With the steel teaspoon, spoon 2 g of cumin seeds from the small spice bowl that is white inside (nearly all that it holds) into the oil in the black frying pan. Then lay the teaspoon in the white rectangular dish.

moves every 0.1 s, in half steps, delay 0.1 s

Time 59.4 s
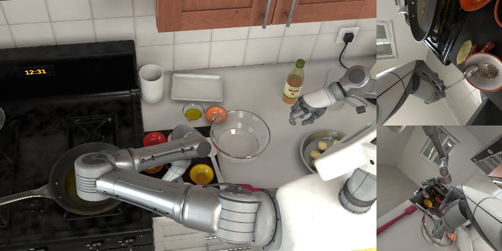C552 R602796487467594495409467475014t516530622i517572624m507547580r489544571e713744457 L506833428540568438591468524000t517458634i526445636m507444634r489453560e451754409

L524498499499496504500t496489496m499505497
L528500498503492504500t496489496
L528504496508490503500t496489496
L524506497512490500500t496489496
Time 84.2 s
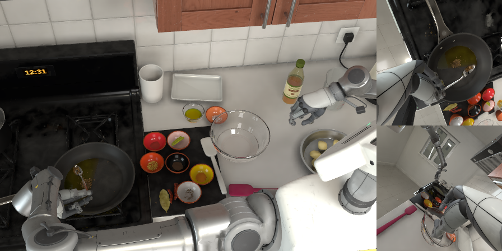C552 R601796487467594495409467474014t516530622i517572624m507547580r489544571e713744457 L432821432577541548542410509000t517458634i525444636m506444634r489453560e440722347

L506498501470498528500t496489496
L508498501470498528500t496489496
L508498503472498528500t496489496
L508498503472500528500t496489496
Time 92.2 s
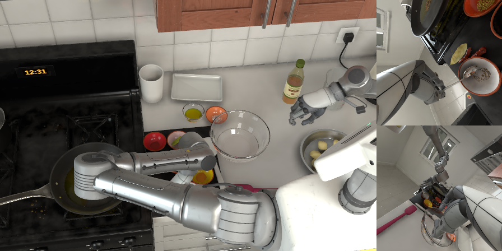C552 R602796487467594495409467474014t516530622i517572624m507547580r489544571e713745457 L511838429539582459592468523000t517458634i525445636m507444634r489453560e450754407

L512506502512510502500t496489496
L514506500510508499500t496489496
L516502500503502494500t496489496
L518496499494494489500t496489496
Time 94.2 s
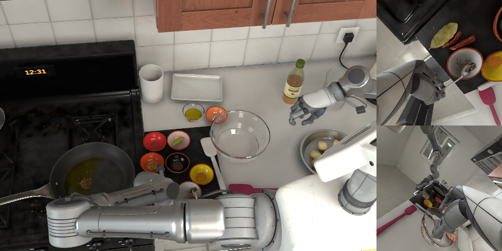C552 R602796487467594495409467474014t516530622i517572624m507547580r489544571e713745457 L521843429596527506525405520000t517458634i525444636m507444634r489453560e440750371

L503510492512490468500t496489496
L498510488519490475500t496489496
L494508487522492483500t496489496
L494506487524494487500t496489496
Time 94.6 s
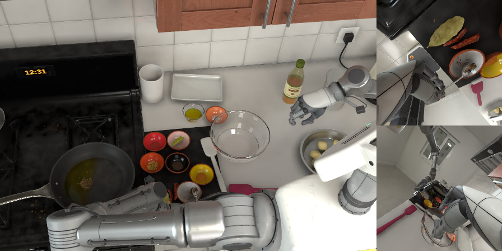C552 R601796487467594495409467474014t516530622i517572624m507547580r489544571e713745457 L521845428599505515504401511000t517458634i525444636m507444634r489453560e441754365

L497498490521496493500t496489496
L499488492516496500500t496489496
L499478496513498504500t496489496
L499472496511498505500t496489496
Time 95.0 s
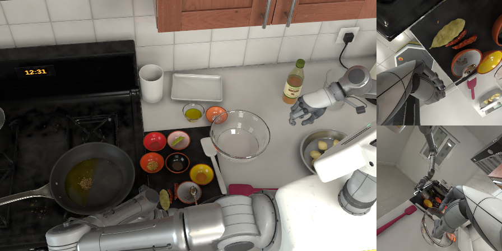C552 R601796487467594495409467474014t516530622i517572624m507547580r489544571e713745457 L520844427598500518500400498000t517458634i525444636m507444634r489453560e441754360

L500464498511496505500t496489496
L502460498509494505500t496489496
L504470497506494503500t496489496
L504486497502498502500t496489496
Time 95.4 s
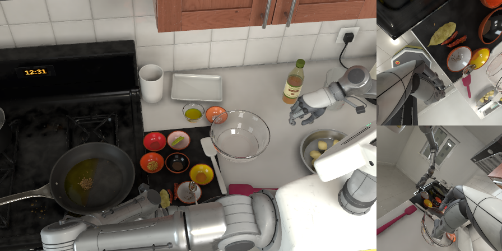C552 R601796487467594495409467474014t516530622i517572624m507547580r489544571e713745457 L520837427598502521504400491000t517458634i525444636m507444634r489453560e440747358

Lt496489496
Lt496489496
Lt496489496
Lt496489496
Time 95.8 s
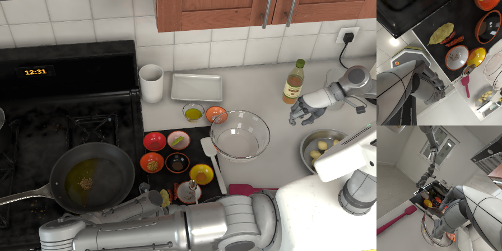C552 R602796487467594495409467475014t516530622i517572624m507547580r489544571e713745457 L520836427598502522504401491000t517458634i525444636m507444634r489453560e440746358

Lt496489496
L502494498t496489496
L502482498504496501500t496489496
L502474498506496503500t496489496
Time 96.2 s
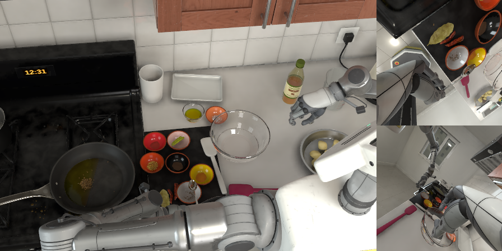C552 R602796487467594495409467474014t516530622i517572624m507547580r489544571e713745457 L520836427598502522504401490000t517458634i525444636m507444634r489453560e439745358

L502480498t496489496
Lt496489496
Lt496489496
Lt496489496
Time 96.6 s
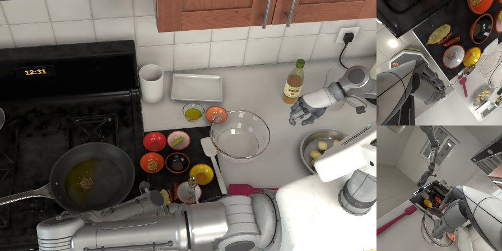C552 R602796487467594495409467474014t516530622i517572624m507547580r489544571e713745457 L520833427597503523506401488000t517458634i525444636m507444634r489453560e439742358

L498496498500498500500t496489496
L490486497t496489496
L480476499500498502500t496489496
L470466500502498502500t496489496
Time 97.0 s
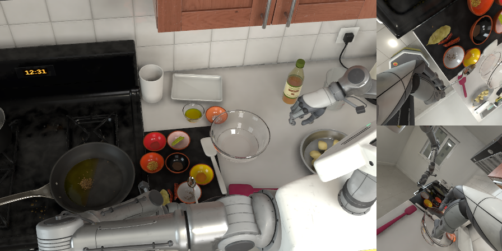C552 R601796487467594495409467474014t516530622i517572624m507547580r489544571e713745457 L518831427597503524506401488000t517458634i525444636m507444634r489453560e439739357

L462460499502496500500t496489496
L454458500502494500500t496489496
L445462500502494500500t496489496
L436470501504494499500t496489496
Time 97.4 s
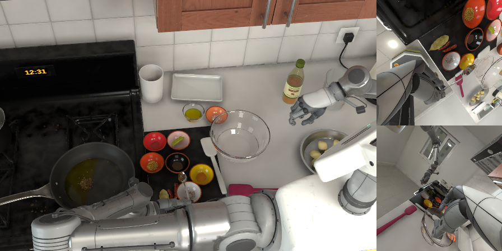C552 R602796487467594495409467474014t516530622i517572624m507547580r489544571e713745457 L509823428596504528507401488000t517458634i525444636m507444634r489453560e439730354

L426478502504494499500t496489496
L418488503504492499500t496489496e504498471
L413494502504492499500t496489496e505516461
Re496502503 L411498500506492499500t496489496e507532451
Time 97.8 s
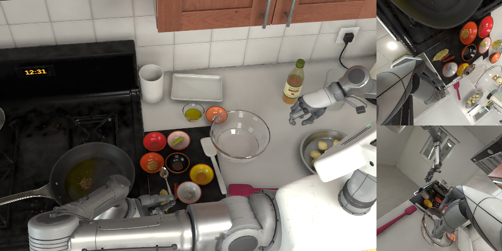C552 R602796487467594495409467475014t516530622i517572624m507547580r489544571e713745457 L493820429594503533508401486000t517458634i525444636m507444634r489453560e440727348

L409496501506490499500t496489496e509542446
L411496500504490499500t496489496e512554444
L409496503504490499500t496489496e513560452
L411496502504490499500t496489496e511552466
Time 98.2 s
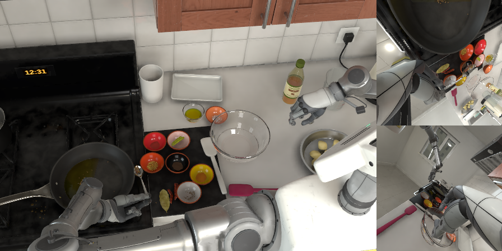C552 R601796487467594495409467474014t516530622i517572624m507547580r489544571e713745457 L474819429592502539509402484000t517458634i525444636m507444634r489453560e442735337

L410496505504490501500t496489496e511552476
L412494504504490501500t496489496e508546487
L412492504504490499500t496489496
L412494504504490499500t496489496
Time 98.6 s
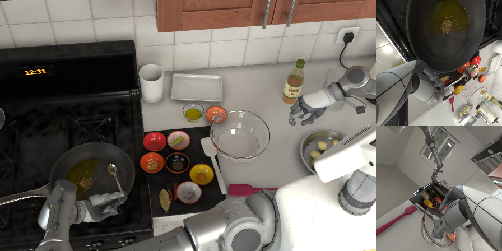C552 R601796487467594495409467474014t516530622i517572624m507547580r489544571e713745457 L455819430589502545511402482000t517458634i525444636m507444634r489453560e444744334

L416496504504492501500t496489496
L424498503499492506500t496489496
L440498502493492509500t496489496
L460498500488494516500t496489496
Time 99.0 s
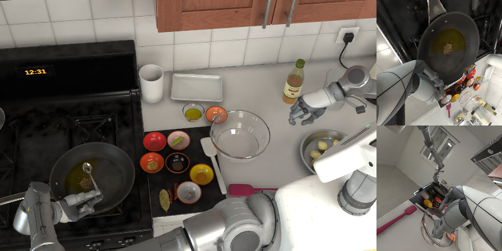C552 R601796487468594495409467474014t516530622i517572624m507547580r489544571e713745457 L437818431586503550514403482000t517458634i525444636m507444634r489453560e443747338

L476498499483496521500t496489496
L490498497475498526500t496489496
L499500496471498526500t496489496
L504500497470498528500t496489496
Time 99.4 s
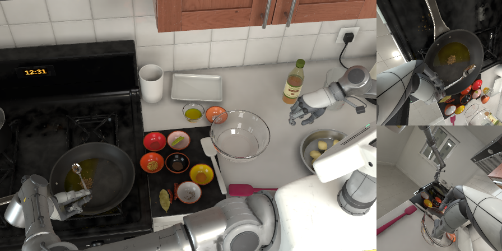C552 R601796487467594495409467474014t516530622i517572624m507547580r489544571e713745457 L432820432583523551528404496000t517458634i525444636m507444634r489453560e441735341

L504500499470498528500t496489496
L506498499470498528500t496489496
L506498499472498528500t496489496
L506498501472500528500t496489496
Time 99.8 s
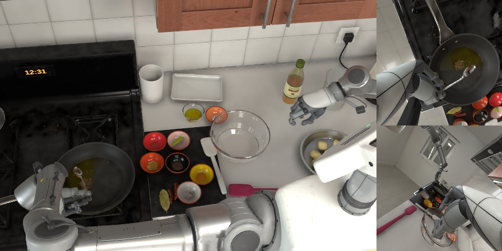C552 R601796487468594495409467475014t516530622i517572624m507547580r489544571e713745457 L432821431576548544546413517000t517458634i525444636m507444634r489453560e440719350

L508498501470500528500t496489496
L508496503470498528500t496489496
L510496503470498528500t496489496
L511496505472498528500t496489496
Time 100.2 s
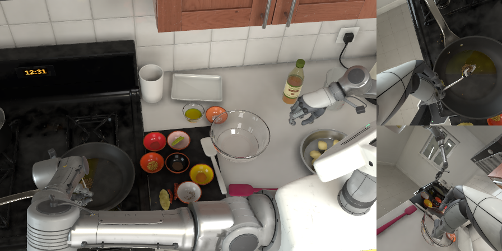C552 R601796487468594495409467474014t516530622i517572624m507547580r489544571e713745457 L433822432564570532561429534000t517458634i525444636m507444634r489453560e440717354

L511498507472500528500t496489496
L511498507472500530500t496489496
L513496506474500530500t496489496
L513496506474500530500t496489496
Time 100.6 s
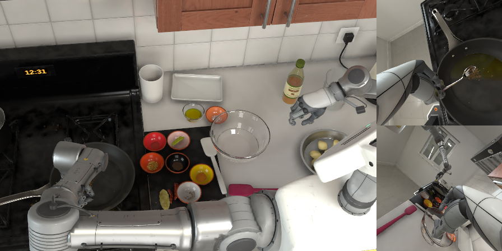C552 R601796487468594495409467474014t516530622i517572624m507547580r489544571e713745457 L433823433547587516574451547000t517458634i525444636m507444634r489453560e439725357

L515496508472500530500t496489496
L515498508472500530500t496489496e499564549
L515500508472500530500t496489496e502562558
L515500508472500528500t496489496
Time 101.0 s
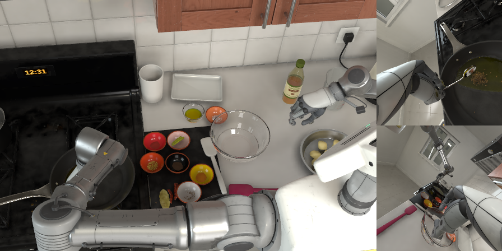C552 R601796487468594495409467474014t516530622i517572624m507547580r489544571e713745457 L435823434527596499581478554000t517458634i525444636m507444634r489453560e438737366

L515502508472500528500t496489496i499506497
L515504508474500528500t496489496e511552567
L515504508475500526500t496489496e511534567
L513502506479500521500t496489497e511518561
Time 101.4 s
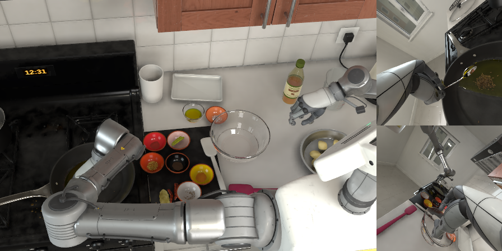C552 R601796487468594495409467474014t516530622i517572624m507547580r489544571e713745457 L436823435508598480583505556000t517458634i526444635m507444634r489453560e440746378

L511502505486500514500t496489497e507498552
L506500499493500509500t496489496
Lt496489496
Lt496489496
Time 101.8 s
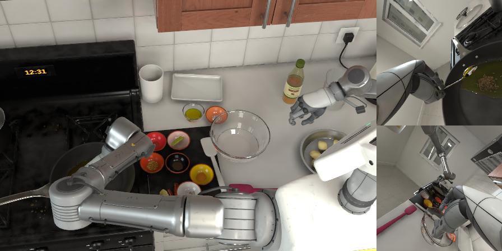C552 R602797487467594495409467475014t516530622i517572624m507547580r489544571e713745457 L437824436498596472582517555000t517458634i526444635m507444634r489453560e441746384

Lt496489496
Lt496489496
Lt496489496
L504496499t496489496
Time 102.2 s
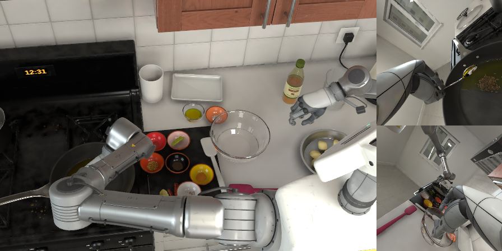C552 R601796487467594495409467474014t516530622i517572624m507547580r489544571e713745457 L437824436498596472582517555000t517458634i526444635m507444634r489453560e441746384

L504482497t496489496e499486506
L502462498t496489496e497468506
L502440498t496489496e495446507
L504426499t496489496e497440508
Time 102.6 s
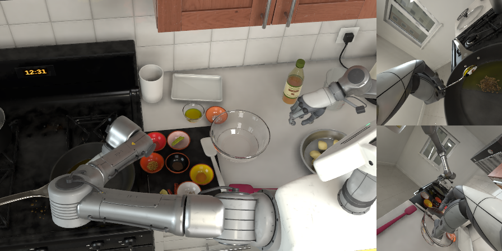C552 R601796487467594495409467474014t516530622i517572624m507547580r489544571e713745457 L437819436498596472582517555000t517458634i526444635m507444634r489453560e440739384

L509426505500504498500t496489496e497440510
L516436514499512496500t496489496e500452512
Re498504502 L530454528501522496500t496489496e503466520
L540466541503530494500t496489496e506472527
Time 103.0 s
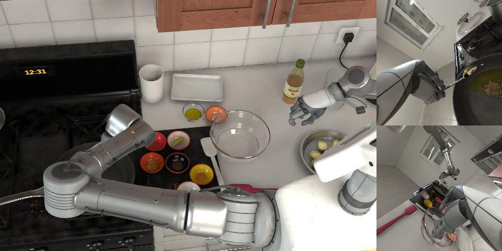C552 R602796487467594495409467475014t516530622i517572624m507547580r489544571e713744457 L439806438498596472585516550000t517458634i526444635m507444634r489453560e440728385

L547482546503536494500t496489496e509480537
L547482550503538494500t496489496
L550482552505538493500t496489496
L549484550505538491500t496489496
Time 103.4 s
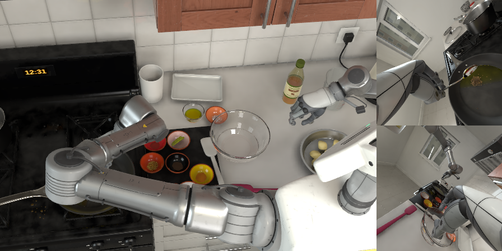C552 R602796487467594495409467474014t516530622i517572624m507547580r489544571e713745457 L448802448495597475596512527000t517458634i526444635m507444634r489453560e441725391

L549486550505538491500t496489496
L547484550505538491500t496489496m500504498
L547484550505538493500t496489496
L549484550505540493500t496489496
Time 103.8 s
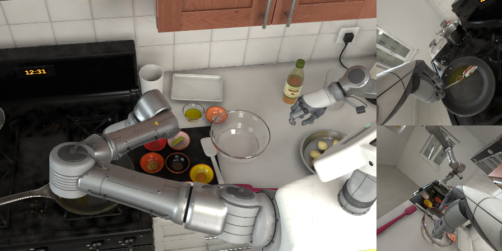C552 R602796487467594495409467474014t516530622i517572624m507547580r489544571e713745457 L457799459495598479600505500000t517458634i526444635m507444634r489453560e442726396

L549484550505540493500t496489496
L549484550505538491500t496489496
L547484550505538491500t496489496e508496525
L547484550505538491500t496489496
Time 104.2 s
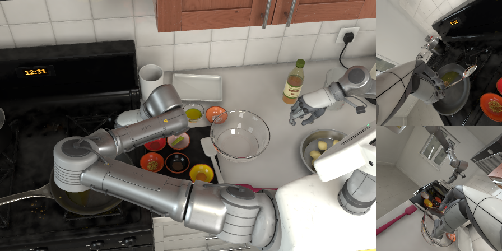C552 R602796487467594495409467474014t516530622i517572624m507547580r489544571e713744457 L467796470494598483596501473000t517458634i526444635m507444634r489453560e444727400

L547484550505538493500t496489496
L547486548505540493500t496489496
L547484550507540491500t496489496
L547484550505538491500t496489496
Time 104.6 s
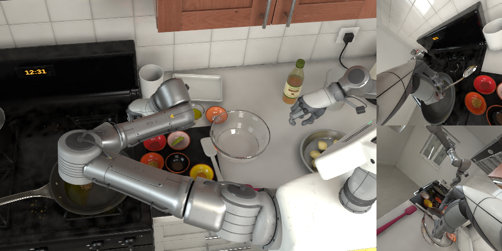C552 R602797487467594495409467474014t516530622i517572624m507547580r489544571e713744457 L477793481495599487585497447000t517458634i526444635m507444634r489453560e445727405

L547484550505538491500t496489496
L547484550505538491500t496489496
L545484550507538491500t496489496
L545484550507538491500t496489496
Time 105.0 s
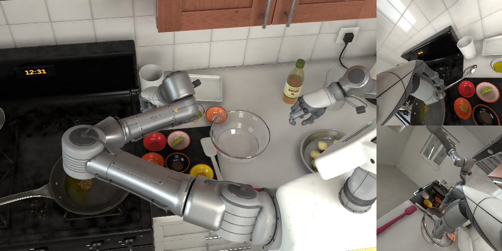C552 R602796487467594495409467474014t516530622i517572624m507547580r489544571e713744457 L486790492498600490567494426000t517458634i526444635m507444634r489453560e447728409

L547484550505540491500t496489496
L545484550505538491500t496489496i498506498
L545484550507538491500t496489496
L545486548507538491500t496489496
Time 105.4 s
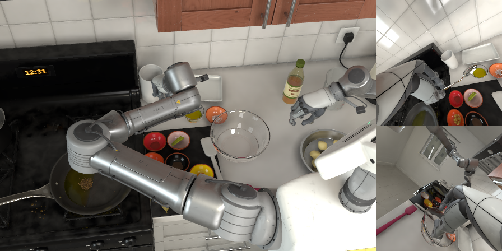C552 R602796487467594495409467474014t516530622i517572624m507547580r489544571e713744457 L496787503501600493544494410000t517458634i526444635m507444634r489453560e450729414

L540486541505534493500t496489496
L533488534503526494500t496489496
L519492520503514495500t496489496
L507496507502506498500t496489496
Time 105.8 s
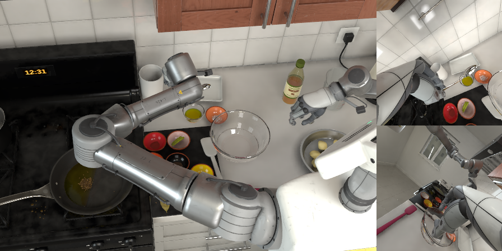C552 R602796487467594495409467474014t516530622i517572624m507547580r489544571e713744457 L504785512504600495523494403000t517458634i526444635m507444634r489453560e452729418

Lt496489496
L499498496t496489496
Lt496489496
Lt496489496
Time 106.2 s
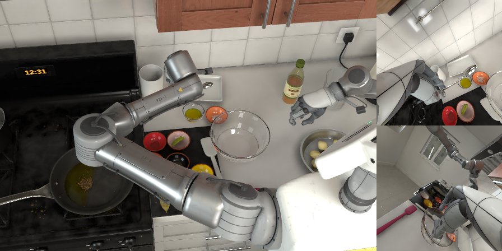C552 R602796487467594495409467474014t516530622i517572624m507547580r489544571e713744456 L504785512504600496522495402000t517458634i526444635m507444634r489453560e452729418

Lt496489496
R500500498 L502500498t496489496
R500508498e496512503 L502508498t496489496e503514504
R501522496e496526503 L499522496t496489496e503528504
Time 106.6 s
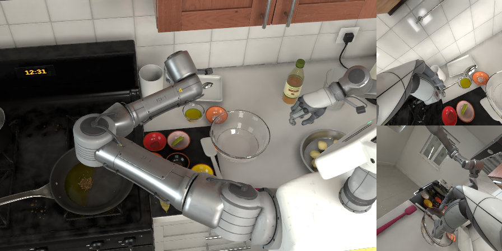C552 R602797487467594495409467474014t516530622i517572624m507547580r489544571e713744457 L504785513504600496522495403000t517458634i526444635m507444634r489453560e452730418

R501538496e496540503 L499536496t496489496e503540504
R502548498e496550503 L500546498t496489496e503548504
R500554500e494554503 L502554500t496489496e503554506
R500550498e494552503 L502550498t496489496e503552506
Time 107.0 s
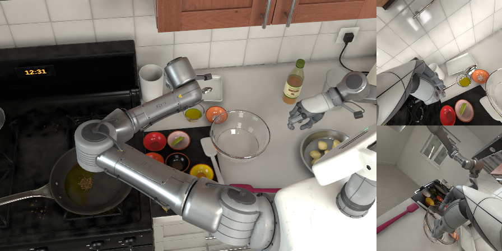C552 R602805487467594495409467474014t516530622i517572624m507547580r489544571e713753457 L504794512504600496522495403000t517458634i526444635m507444634r489453560e452739418

R502542498e496546503 L502542498t496489496e503546504
R501538496e496544503 L499538496t496489496e503544504
R501540496e496544503 L501540496t496489496e503544504
R500540498e496546503 L501540496t496489496e503544504
